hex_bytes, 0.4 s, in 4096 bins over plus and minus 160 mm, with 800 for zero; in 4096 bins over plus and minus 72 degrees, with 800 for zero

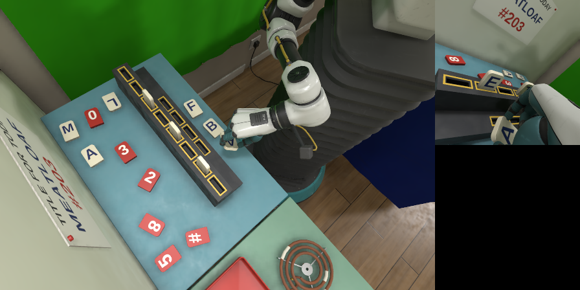R 109 636 266, -29 96 -5, -95 -29 -7, 22, tips 15 20 124, 15 70 125, 7 44 65, -10 41 58, -22 41 53. Base. Camera 738, 10 92 38, 99 -11 0

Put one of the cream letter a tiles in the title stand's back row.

7A8A336E26FBA05AB0ED88008008008008008008008127E77FB81A7E17FE8057F4800800800
